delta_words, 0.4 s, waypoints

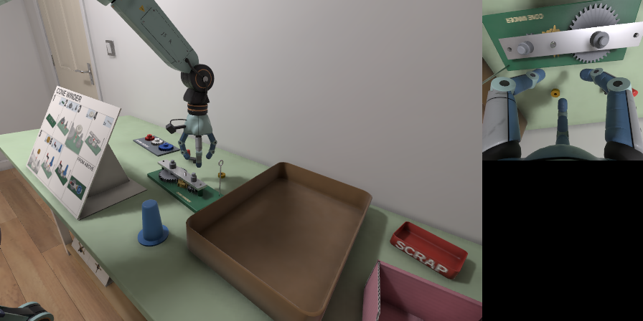R -118 311 653, 0 100 0, -21 0 98, 63, tips 0 -39 146, 34 20 146, -34 20 146. Base. Camera 403, 3 43 90, 100 -8 0

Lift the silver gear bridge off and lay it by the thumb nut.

R left 38 up 10 near 20 cw 45 open 1t500500500i501500500m499500500
